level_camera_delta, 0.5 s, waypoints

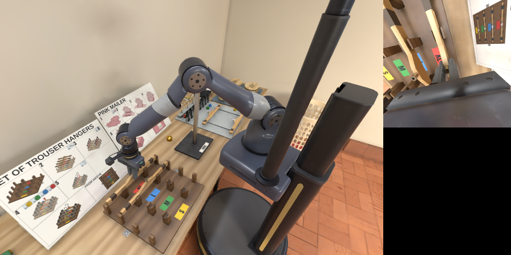R -234 692 547, -2 100 -7, -87 1 49, 11. Base. Camera 776, 2 60 80, 100 -4 0

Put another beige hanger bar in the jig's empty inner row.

R500501499500500500511 B500500500
